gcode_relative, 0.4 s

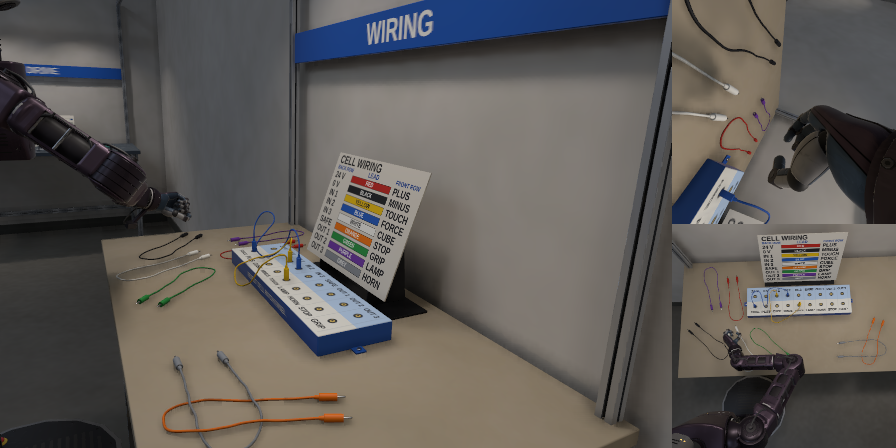R 491 -21 135, 83 -29 -47, 33 94 0, 12, tips 14 22 90, 14 57 92, 5 36 62, -8 34 55, -18 33 50. Base. Camera 207 -1423 481, 46 85 -25, 88 -47 3

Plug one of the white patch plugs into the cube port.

G91 G1 X0.2 Y0.5 Z-0.1 A0.0 B0.0 C0.0 S12.8
M100 (base) -11.2 36.1 -1.7
